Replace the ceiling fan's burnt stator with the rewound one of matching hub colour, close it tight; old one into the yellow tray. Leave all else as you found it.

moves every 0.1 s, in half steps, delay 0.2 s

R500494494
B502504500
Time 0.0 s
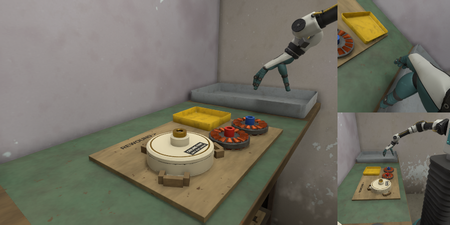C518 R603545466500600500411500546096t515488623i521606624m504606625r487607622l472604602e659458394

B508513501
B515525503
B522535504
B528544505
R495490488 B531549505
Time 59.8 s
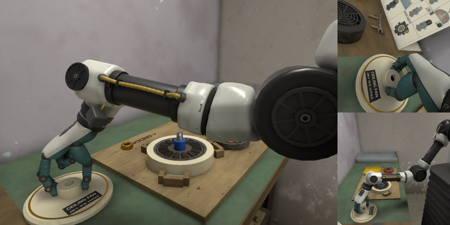C518 R447570346500600500401500485040t515519624i524575625m506574625r490542556l478542551e537521309

R501498499t501518497i499491499m500491498
Rt500499500i500499500m500499500
R502498496t500498500i500502500m500502500
Rt500496500i500504500m500504500
Rt500491500i500510500m500510500r500499502l500499501
Rm500510500r501497503l500499504
Rt500496500i499505500m500510500r500499506l500499503
Ri499499500l501499505
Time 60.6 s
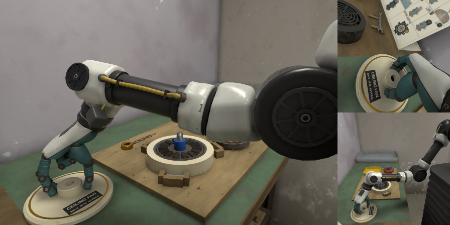C518 R448570346500600500401500485058t515510625i524584626m506582625r490541558l478541552e537521309

Rt500502500r500500503l500500503
Rm500502500r500500502l500500503
R501496499m500501500r500500502l500500502
Rm500499500r500500502
Rm500498500r500500502
Rm500496500r500500502l501500501
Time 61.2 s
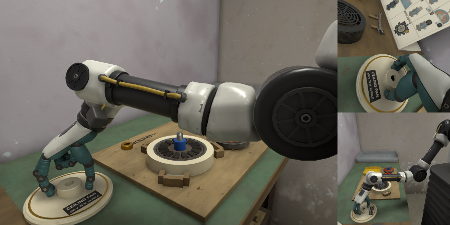C518 R448570346500600500401500485059t515511624i523583626m506587625r490540564l478540558e537521309

Rm500496500
R500492497t500498500i500502500m500499500l501499501
R500474497500506500500
R501448499500512500500
R510418502500522500500
R525398510500534500500
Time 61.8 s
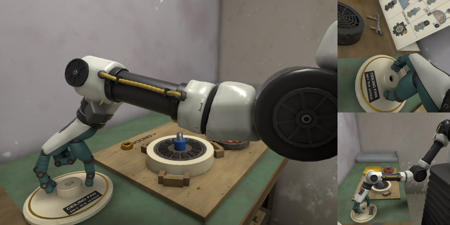C518 R448566346500600500401500489060t515509624i524585626m506585625r490540566l479539560e537521308

R551406521500548500500
R575426535500562500500
R596456545500572500500
R604480552500576497500
R607496552500578497500
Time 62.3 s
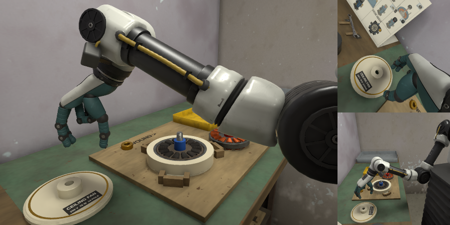C518 R462546354499600500406499535061t515509624i524585626m506585625r490540566l479539560e545526303

R607498552501580499500
R605500550501580499500
R605500553500578497500
R604504552500576497500
R595506548501572499500
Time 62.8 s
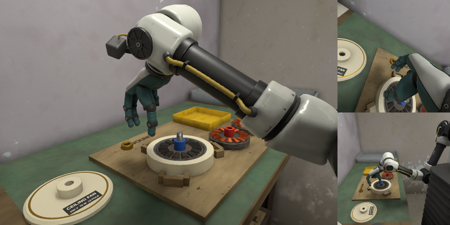C518 R489545368499600500452500587061t515509624i523585626m506585625r490540566l479539560e559532304

R572514534501556499500
R546518521500538497500
R522514510500518497500
hold
hold
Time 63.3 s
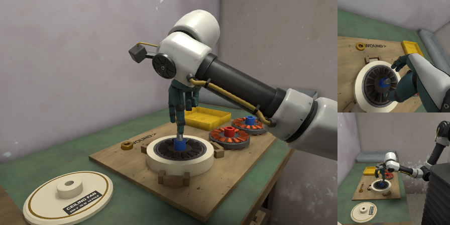C518 R506549376500600500493500600061t515509624i523585626m506585625r490540566l479539560e568533309

R499496499500500500500
hold
R500506497t500505500i500491500m500495500
R500522497
R500536497t500505500i500496500m500495500
R500540497t500504500i500497500m500495500
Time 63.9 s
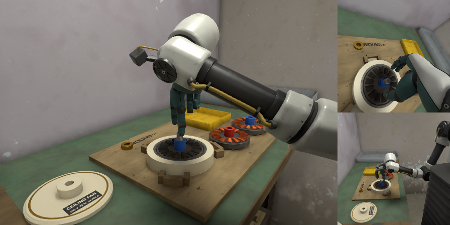C518 R506551376500600500493500600052t515512624i524578626m506581625r490540566l479539560e568533309

R500538497t500504500m500495500
R500530497t500504500
R500516497t500510499i500494499m500495499r500500499l500500499
R500506497t500501500i500499500m500499500r500501500l499500500
Ri500501500r500500501l500500501
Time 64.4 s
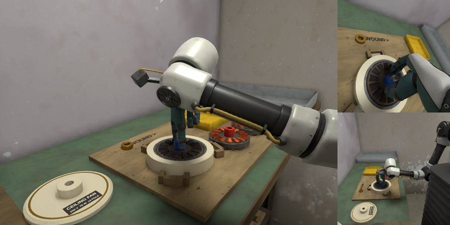C518 R506560376500600500493500600041t515519624i523574626m506575625r490540566l479539559e571534307

Rr500500501l500500501
Rm500501500
hold
R499498499
Rt500506500i500494500m500495500
hold
Ri500494500
Rt500505500i500494500m500495500
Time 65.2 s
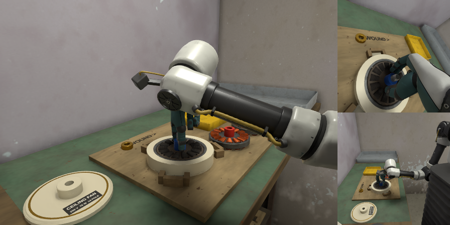C518 R506560376500600500493500600034t515522625i524571626m506572625r490540566l479539560e571534307

R500496497t500504500i500494500m500495500
Rt500504500i500494500
Rt500499500i500498500m500495500
Rm500498500
Rt501514496i499491497m500495498r500500498l500500498
Rt502528491i498485495m500489495r500500497l501500497
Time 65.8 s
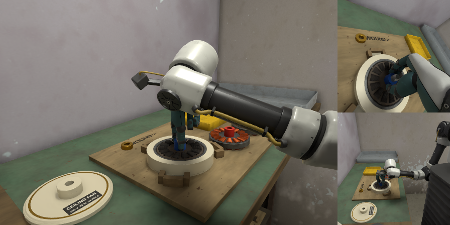C518 R506560376500600500493500600025t515525624i524565626m506565625r490540566l478539560e571534307

Rt502528491i498484495m499488495
Rt502525492i498486495m499490495r500500497l501501497
Rt502526491i497485495m499489495r500500497
Rt502524492i497485495m500490496l501500498
Rr500500497l500500498
Rl500500498
hold
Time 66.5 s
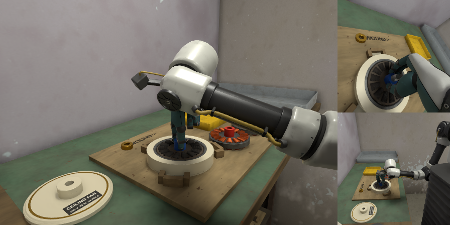C518 R506561376500600500493500600022t515527624i524564626m505564625r490540561l479539555e571534307

Rr500501497l500501498
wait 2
R500494497r499501499l500501499
R500490497
R500486497
R499480499t503528490i497483494m500489495r500501499l500501499
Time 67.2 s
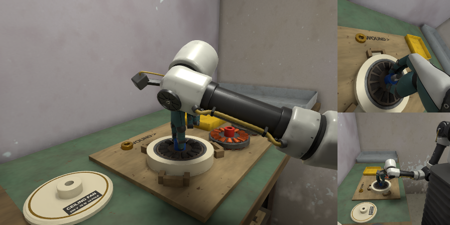C518 R506560376500600500493500600022t515527624i524565626m506564625r490541557l478541552e571534307

R499474499t503531488i497481493m500487494
R500468497t504534486i497480493m500486494r500502499
R500466497
R500464497i497480492
R499454499
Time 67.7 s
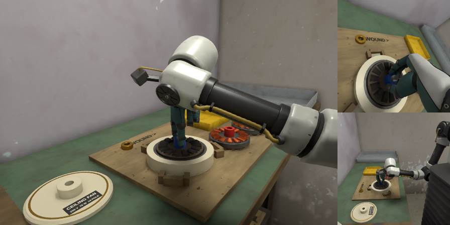C518 R506557376500600500493500600021t515528624i524565626m506564625r490543556l478542551e570534307

R500452497
R500448497
R500448497
R500444500
R503446503
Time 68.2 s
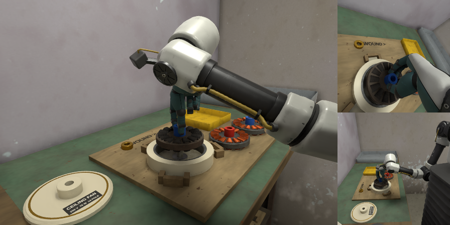C518 R506548376500600500493500600021t514528624i525564626m506564625r490543556l478542551e567533309

R509454522
R516470542
R525480563
R530488581
R533494589t506534485
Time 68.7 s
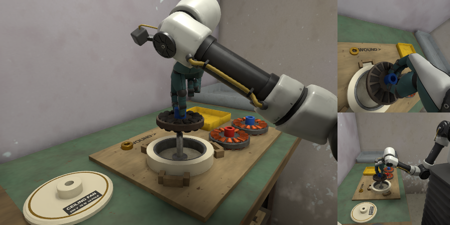C518 R508540382500600500493500600021t514528624i525564626m506564625r490543556l478542551e569530321

R533498589
R531502588
R531506585
R533510586
R533510589
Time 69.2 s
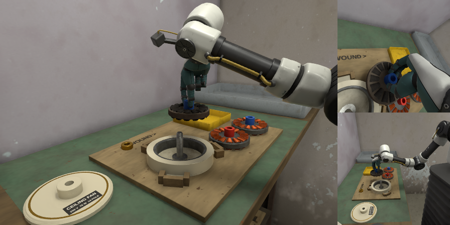C518 R516542407500600499493501600021t515528624i525564626m506564625r490543556l478542551e582520341

R533510592
R533508589
R533510589t506533486i496479492
R531508588
R529508579
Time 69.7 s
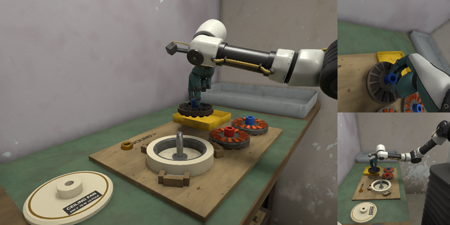C518 R524548431500600499493501600021t515528624i525565626m506564625r490543556l478542551e584512352

R526504571
R520502552
R514496536
R506492513
hold
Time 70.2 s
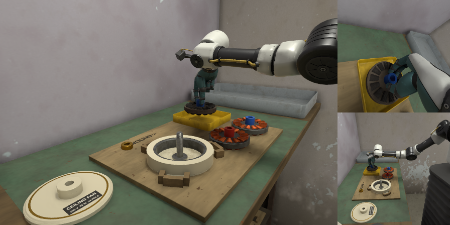C518 R530552450500600499493501600021t516528624i526564626m506564625r490543556l478542551e576506357

R500488494
hold
hold
hold
hold
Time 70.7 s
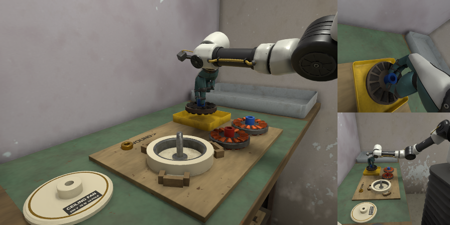C518 R530552451500600500493500600021t516528624i526564626m506564625r490543556l478542551e575505357

R502486496i495478492
hold
hold
hold
R502504496
R502518496
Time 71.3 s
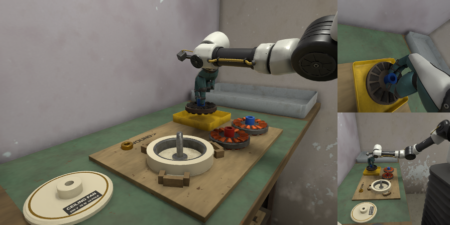C518 R530552452500600500493500600021t516528624i526564626m506564625r490543556l478542551e575505357

R502526493
R502520496
R502514496
R502506496
R503498494
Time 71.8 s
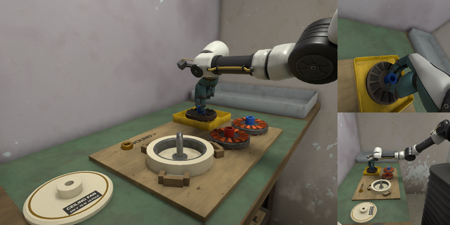C518 R531560451500600500493500600021t516528624i526565626m506564625r490543556l478542551e573507356

hold
Rt504533486i495477491
hold
hold
hold
hold
